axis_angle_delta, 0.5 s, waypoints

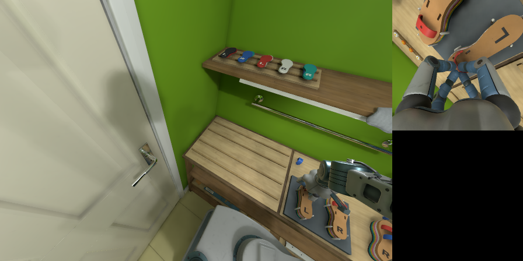R 453 -146 854, 28 -27 -92, 5 96 -26, 13, tips 0 -17 154, 14 0 154, 0 15 154, -8 0 151. Base. Camera 4 205 1496, 53 35 -77, 55 -83 0

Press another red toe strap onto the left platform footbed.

position: 0.0 0.0 -0.6; rotation: -0.05 0.03 1.00 0.1; gripper: 0.0; thumb: 0.0 0.3 -0.1; index: -0.7 0.0 -0.4; middle: 0.0 -0.7 -0.4; ring: 0.1 0.0 0.0
base: 0.0 0.0 0.0
